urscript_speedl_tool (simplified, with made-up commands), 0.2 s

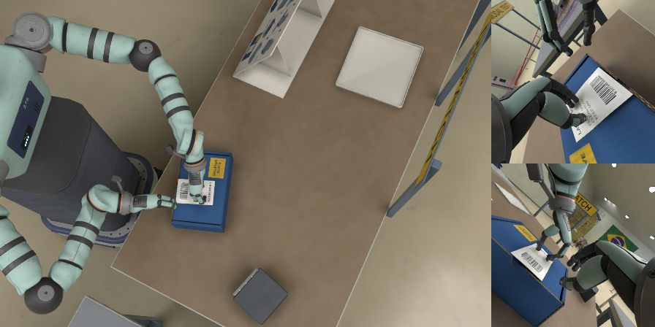R -318 1508 347, 54 84 -1, 84 -54 -3, 23, tips 13 21 104, 18 57 105, 3 57 105. L -228 1550 397, 14 99 -1, 2 0 100, 23, tips 12 -22 104, 17 -58 105, 3 -56 105. Base. Camera 2422, -6 95 30, 100 6 0

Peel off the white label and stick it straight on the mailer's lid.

right: speedl(in_tool([-0.108, 0.020, -0.035, 0.15, 0.10, -0.21]), a=5)
right: rq_move(163)
right: set_thumb([-0.002, -0.015, 0.000])
right: set_index([0.000, 0.009, 0.000])
right: set_middle([0.000, 0.016, 0.000])
left: speedl(in_tool([0.081, 0.005, -0.006, 0.00, 0.00, 0.00]), a=5)
left: rq_move(180)
left: set_thumb([0.000, 0.000, 0.000])
left: set_index([0.000, 0.000, 0.000])
left: set_middle([0.000, 0.000, 0.000])
set_base([0.000, 0.000, 0.00])
